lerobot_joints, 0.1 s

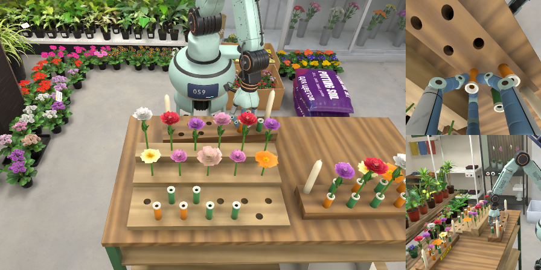R joints -20 23 119 -13 29 -76, 410 133 80, 8 -5 -100, -30 95 -7, 14, tips 0 -16 146, 13 7 145, -13 7 145. Torso joints 305. Base. Camera 1262 -60 820, -73 4 -69, 3 100 3
{"j1.pos": -20.2, "j2.pos": 23.4, "j3.pos": 119.1, "j4.pos": -13.2, "j5.pos": 29.3, "j6.pos": -76.1, "grip.pos": 10, "thumb_x.pos": 0.0, "thumb_y.pos": -16.4, "thumb_z.pos": 145.7, "index_x.pos": 12.6, "index_y.pos": 7.1, "index_z.pos": 145.5, "middle_x.pos": -12.7, "middle_y.pos": 7.3, "middle_z.pos": 145.3, "t1.pos": 304.7, "forward.pos": 0.0, "left.pos": 0.0, "turn_left.pos": 0.0}

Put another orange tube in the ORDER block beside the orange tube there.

{"j1.pos": -20.2, "j2.pos": 23.9, "j3.pos": 119.3, "j4.pos": -13.5, "j5.pos": 28.6, "j6.pos": -75.8, "grip.pos": 0, "thumb_x.pos": 0.0, "thumb_y.pos": -3.6, "thumb_z.pos": 139.0, "index_x.pos": 1.5, "index_y.pos": -2.9, "index_z.pos": 138.4, "middle_x.pos": -1.7, "middle_y.pos": -0.9, "middle_z.pos": 139.1, "t1.pos": 304.7, "forward.pos": 0.1, "left.pos": 0.0, "turn_left.pos": 0.0}
